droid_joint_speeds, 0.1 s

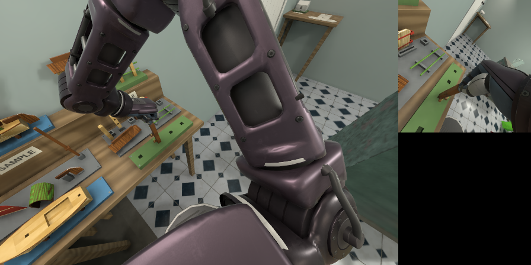R joints 134 -1 -135 104 114 -79 151, 444 -44 950, 0 -1 -100, 29 -96 1, 0, tips 12 36 104, 15 43 105, 5 37 58, -9 35 51, -18 33 46. Torso joints 573. Base. Camera 111 -38 1285, 51 -30 -81, -51 -86 0

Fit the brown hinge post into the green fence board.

[0.10, 0.03, 0.07, -0.02, 0.07, -0.09, -0.08, 1.00, 0.000, 0.000, 0.000, 0.000, 0.000, 0.000, 0.000, 0.000, 0.000, 0.000, 0.000, 0.000, 0.000, 0.000, 0.000, 0.000, 0.000, 0.000, 0.00]
